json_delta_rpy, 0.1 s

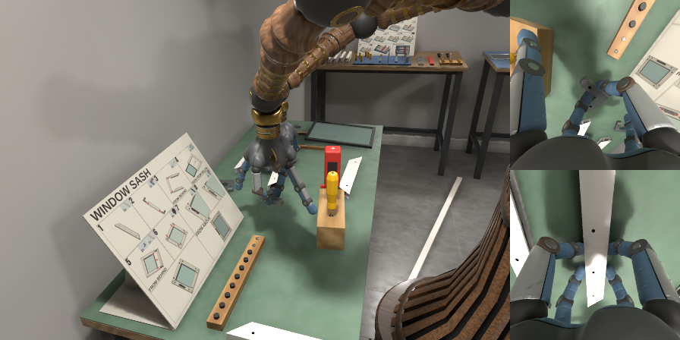R 681 84 17, 0 -2 -100, -90 44 -1, 51, tips 0 -36 178, 35 3 178, 3 35 177, -34 -2 177. L 530 415 110, -1 0 -100, 12 99 0, 13, tips 0 15 178, 127 0 172, 0 -17 178, -116 0 177. Base. Camera 83 1179 653, 48 -75 -46, -85 -52 -6

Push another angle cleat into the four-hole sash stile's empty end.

{"right": {"grip": 0.18}, "left": {"position": {"x": 19.7, "y": -20.6, "z": -4.1}, "rotation": {"roll": -0.1, "pitch": -0.4, "yaw": -1.8}, "grip": 0.00}}
